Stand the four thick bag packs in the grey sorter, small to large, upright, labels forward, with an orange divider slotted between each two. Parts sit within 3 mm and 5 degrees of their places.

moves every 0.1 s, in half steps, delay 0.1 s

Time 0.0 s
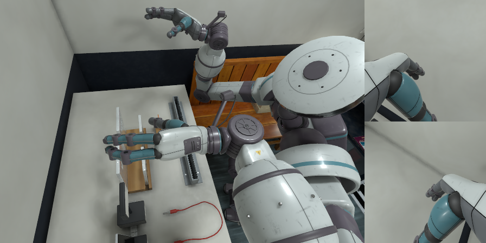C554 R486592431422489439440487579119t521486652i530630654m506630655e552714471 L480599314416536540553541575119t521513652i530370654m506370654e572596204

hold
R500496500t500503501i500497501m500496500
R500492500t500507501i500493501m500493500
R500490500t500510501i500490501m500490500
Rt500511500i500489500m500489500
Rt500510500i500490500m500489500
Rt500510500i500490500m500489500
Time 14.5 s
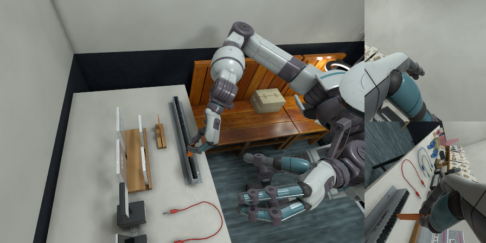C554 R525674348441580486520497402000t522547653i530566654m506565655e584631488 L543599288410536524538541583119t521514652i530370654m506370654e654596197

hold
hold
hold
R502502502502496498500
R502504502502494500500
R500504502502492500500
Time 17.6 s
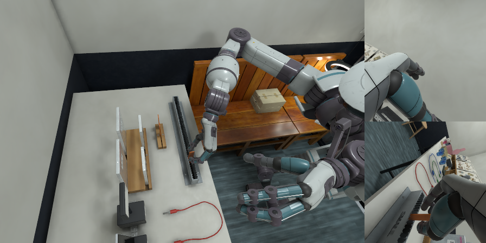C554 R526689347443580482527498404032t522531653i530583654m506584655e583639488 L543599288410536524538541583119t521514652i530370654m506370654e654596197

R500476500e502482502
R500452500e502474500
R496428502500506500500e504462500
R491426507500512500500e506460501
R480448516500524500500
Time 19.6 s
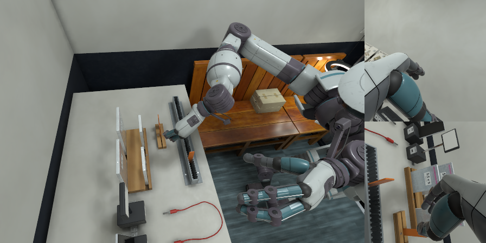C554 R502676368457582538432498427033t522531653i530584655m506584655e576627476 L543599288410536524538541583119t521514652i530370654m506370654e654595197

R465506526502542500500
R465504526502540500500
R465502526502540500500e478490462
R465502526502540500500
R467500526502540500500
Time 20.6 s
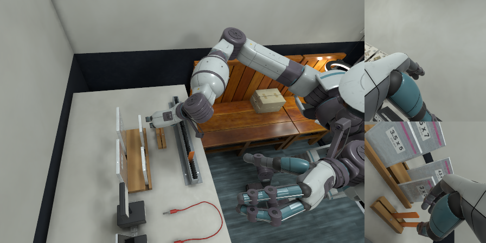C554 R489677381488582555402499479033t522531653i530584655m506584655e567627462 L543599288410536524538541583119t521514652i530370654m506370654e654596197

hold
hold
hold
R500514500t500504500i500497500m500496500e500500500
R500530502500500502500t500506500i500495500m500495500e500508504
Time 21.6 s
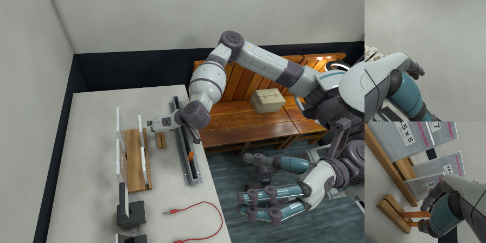C554 R489688381487582556402499479016t522539653i530576655m506575655e566631462 L543599288410536524538541583119t521514652i530370654m506370654e654596197

R500506498t499504500i500495500m500495500
Rt500504500i500495500m500494500
Rt500504500i500495500m500494500
Rt500504500i500495500m500494500
Rt500504500i500494500
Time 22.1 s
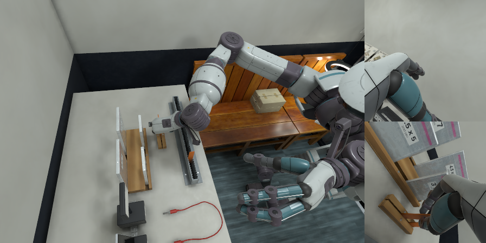C554 R489689381487582556402499479003t521545653i530569655m506567655e566632462 L543599288410536524538541583119t521514652i530370654m506370654e654596197

Rt500505500
Rt500504499i500497499m500498499
Rt501510496i500495497m500496497
Rt502514495i499492496m500495497
hold
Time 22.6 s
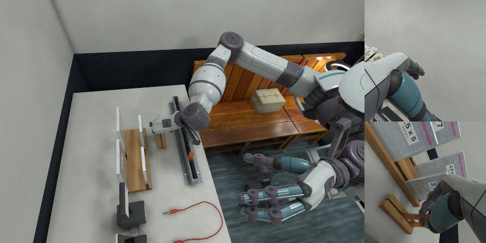C554 R489689381487582556402499479000t521547653i530566654m506565654e566632462 L543599288410536524538541583119t521514652i530370654m506370654e654596197

R500488500i499491497m500494498
R500464500t501513496
R502436500500498500500e506466501
R504416500500496500500e511456507
R512424499498486500500
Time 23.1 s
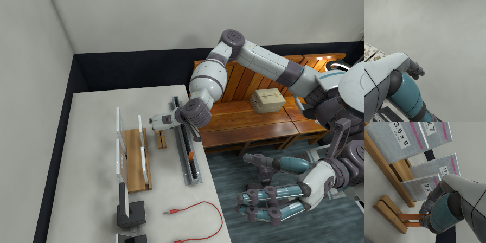C554 R489678381486582556402499478000t521547653i529566655m506564655e568626462 L543599288410536524538541583119t521514652i530370654m506370654e654596197

R522456498498474500500
R528486497500464500500
R530500499500460500500
R530502497500460500500e532506555
R530502497498460500500e534506553
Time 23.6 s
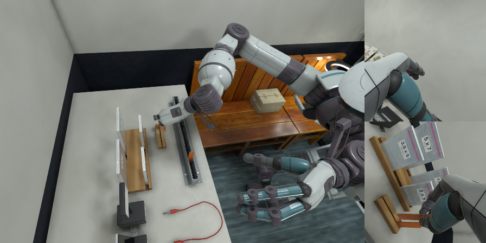C554 R495672380471582550413498451000t521547653i529566655m506564655e574625474 L543599288410536524538541583119t521514652i530370654m506370654e654596197

R530502495498460500500e536508553
R530504497498460498500e536510553
R530502499498460498500
R528500499498460500500
R528502499498460500500
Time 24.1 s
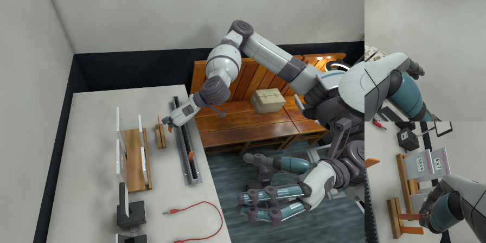C554 R502672378455582536434498425000t521547653i529566655m506564655e583628486 L543599288410536524538541583119t521514652i530370654m506370654e654596197

R528504499498460498500
R528504499498460498500
R528504497498460498500e536508538
R528504499498460498500e536502534
R528502499498460500500
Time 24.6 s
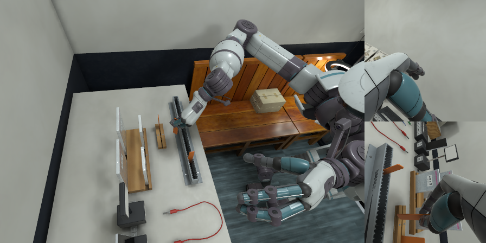C554 R508673377446582519464497407000t521547653i529566655m506564655e592630495 L543599288410536524538541583119t521514652i530370654m506370654e654596197

R528502499500460500500
R528504499500460498500
R526504497498460498500
R526504499498460498500
R524502499498460498500
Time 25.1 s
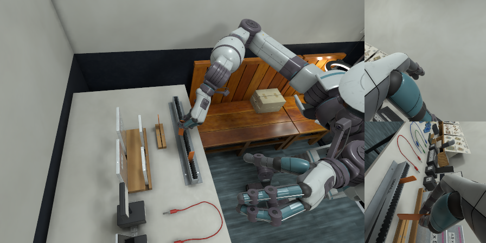C554 R515673376442581499497497400000t521547653i529566655m506564655e598633502 L543599288410536524538541583119t521514652i530370654m506370654e654596197

R522502500500462498500e511512511
R520504498500466498500e507512507
R516502496500474498500e505506506
R508500497498484498500
R502500500
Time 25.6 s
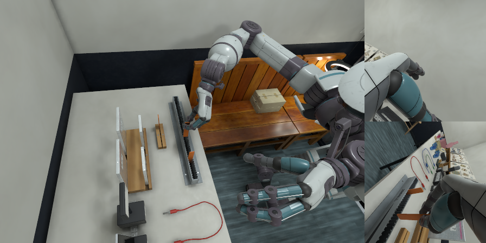C554 R520673375444581484522496403000t521547653i529566655m506564655e600635503 L543599288410536524538541583119t521514652i530370654m506370654e654596197

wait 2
R500500500
hold
R502502498504498502500
R502506498506496503500
R502508496506494503500
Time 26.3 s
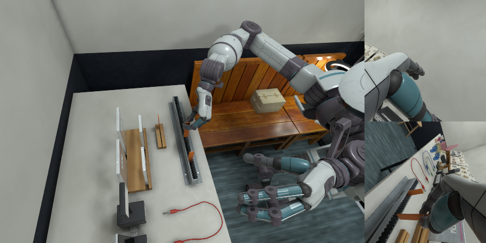C554 R520673375444581484523497403000t521547653i529566655m506564655e600635503 L543599288410536524538541583119t521514652i530370654m506370654e654596197

R502506498506494503500
hold
R500500500t500513495
hold
hold
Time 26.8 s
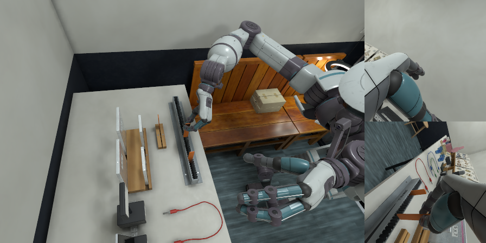C554 R520674374443581485526501404000t521547653i529566655m506564655e599635502 L543599288410536524538541583119t521514652i530370654m506370654e654596197

hold
R500502500
R500512500
R500526500
R500542500
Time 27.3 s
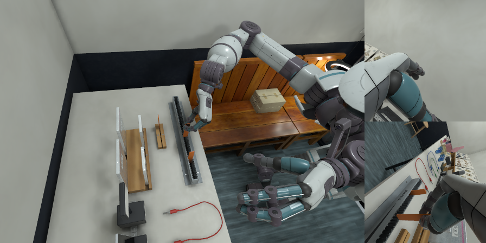C554 R520676374443581485526501404000t521547653i529565654m506564655e599636502 L543599288410536524538541583119t521514652i530370654m506370654e654596197

R500554500
R498560500e498520500
R498556500e500516502
R498538500t504513497i500492497m501494497e500512502
Re500504500
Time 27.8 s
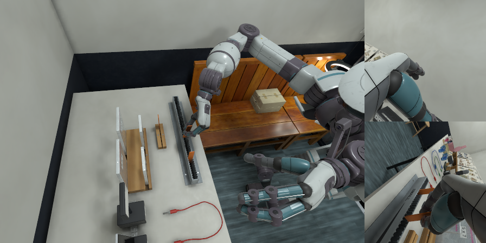C554 R520687374443581485526501404000t518550651i529565654m506563654e599640503 L543599288410536524538541583119t521514652i530370654m506370654e654596197

hold
hold
Rt505508497i500491496
R498496502498500498500
R498482502
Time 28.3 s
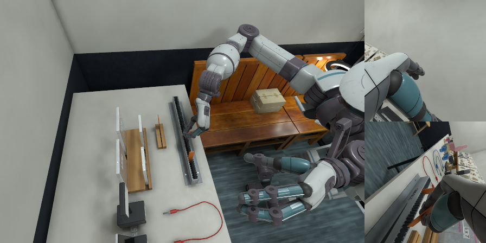C554 R520688374443581485526501404000t518551652i530565654m506563654e599640503 L543599288410536524538541583119t521514652i530370654m506370654e654595197

R498476500494504497500
R498480498491510493500
R498494500489514491500
R496500502487514491500
R496502502487512491500t506509498m500497498
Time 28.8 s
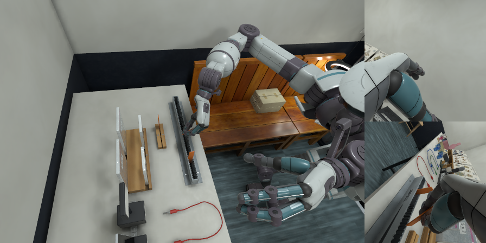C554 R520684374446582484520494402000t519551651i530565654m506562654e600640504 L543599288410536524538541583119t521514652i530370654m506370654e654595197

R496500502487512491500
R496498500489514491500
R498498500487514491500
R498500500487512491500e509500507
R498500502487512491500
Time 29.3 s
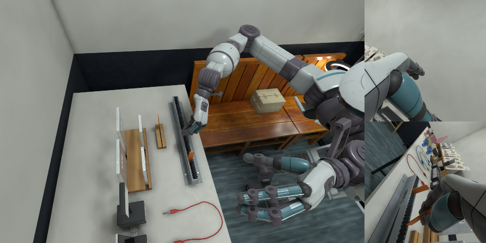C554 R519684374451585481507482402000t519551652i530565654m506563654e602642505 L543599288410536524538541583119t521514652i530370654m506370654e654596197

R496500502489514491500
R496498500489514491500
R498502500489514491500
R498500502487512493500
R498500502487512493500t507508497
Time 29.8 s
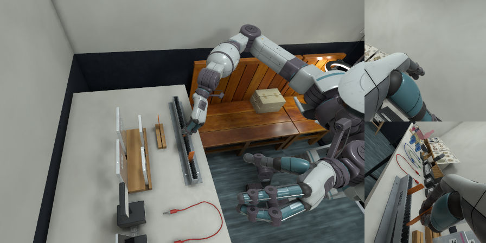C554 R519684374455586477494472404000t519551652i530565654m506563654e604642507 L543599288410536524538541583119t521514652i530370654m506370654e654596197

R496500502487514491500
R496500500487514491500
R498502500487514491500
R498502500489512491500
R498500502489512491500
